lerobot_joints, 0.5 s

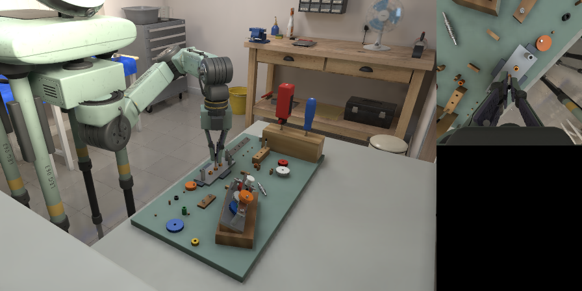R joints -98 109 65 129 -120 -96 16, 515 147 932, 0 0 -100, -80 -59 0, 5. Torso joints 574. Base. Camera 941 -519 1384, -47 75 -47, 84 54 1
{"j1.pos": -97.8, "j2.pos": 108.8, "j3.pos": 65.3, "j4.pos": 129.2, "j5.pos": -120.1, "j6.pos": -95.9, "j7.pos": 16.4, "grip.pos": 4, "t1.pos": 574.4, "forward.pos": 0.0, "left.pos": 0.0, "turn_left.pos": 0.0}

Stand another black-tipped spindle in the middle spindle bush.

{"j1.pos": -97.8, "j2.pos": 108.7, "j3.pos": 65.4, "j4.pos": 129.3, "j5.pos": -120.0, "j6.pos": -95.8, "j7.pos": 16.4, "grip.pos": 16, "t1.pos": 574.4, "forward.pos": 0.0, "left.pos": 0.0, "turn_left.pos": 0.0}
